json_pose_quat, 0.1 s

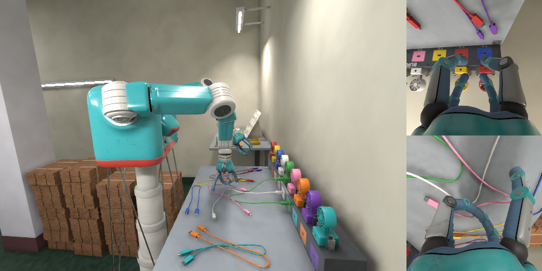R 360 45 38, -1 0 -100, -63 78 1, 0, tips 0 -3 109, 76 0 122, 0 5 109, -75 0 122. L 511 299 131, 63 -12 -77, -39 80 -45, 34, tips 0 24 123, 24 0 123, 0 -24 123, -24 0 123. Base. Camera 318 -886 465, -6 98 -19, 100 5 -5
{"right": {"position": [0.360, 0.045, 0.038], "rotation": [0.005, 0.333, -0.943, -0.002], "gripper": 0.000, "thumb": [0.000, -0.003, 0.109], "index": [0.076, 0.000, 0.122], "middle": [0.000, 0.005, 0.109], "ring": [-0.075, 0.000, 0.122]}, "left": {"position": [0.511, 0.299, 0.131], "rotation": [0.302, -0.272, 0.899, -0.159], "gripper": 0.034, "thumb": [0.000, 0.024, 0.123], "index": [0.024, 0.000, 0.123], "middle": [0.000, -0.024, 0.123], "ring": [-0.024, 0.000, 0.123]}, "base": [0.000, 0.000, 0.000]}

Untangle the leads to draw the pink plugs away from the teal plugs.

{"right": {"position": [0.354, 0.046, 0.024], "rotation": [0.004, 0.333, -0.943, -0.003], "thumb": [0.000, 0.016, 0.088], "index": [0.075, 0.000, 0.122], "middle": [0.000, -0.023, 0.074]}, "left": {"gripper": 0.035}}
